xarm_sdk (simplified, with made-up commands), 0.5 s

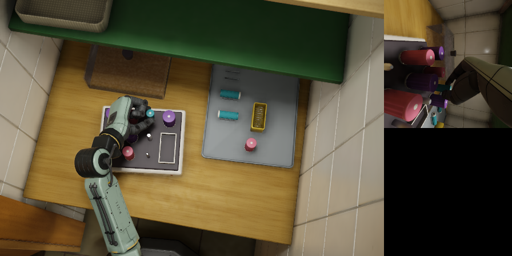R 507 317 966, 58 -43 -69, 63 78 5, 5, tips 19 40 148, 21 75 150, 8 54 76, -13 52 68. Base. Camera 261 -8 2273, 21 15 -97, 57 -82 0
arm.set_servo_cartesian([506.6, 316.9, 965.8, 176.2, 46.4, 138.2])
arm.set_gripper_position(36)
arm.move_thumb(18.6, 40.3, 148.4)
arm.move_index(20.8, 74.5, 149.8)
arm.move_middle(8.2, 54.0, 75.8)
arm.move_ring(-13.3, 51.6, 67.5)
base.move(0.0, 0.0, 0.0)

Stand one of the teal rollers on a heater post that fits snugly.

arm.set_servo_cartesian([506.0, 317.7, 940.8, 176.5, 46.1, 138.5])
arm.set_gripper_position(0)
arm.move_thumb(20.2, 49.2, 146.4)
arm.move_index(21.9, 65.3, 147.7)
arm.move_ring(-13.3, 51.7, 67.5)
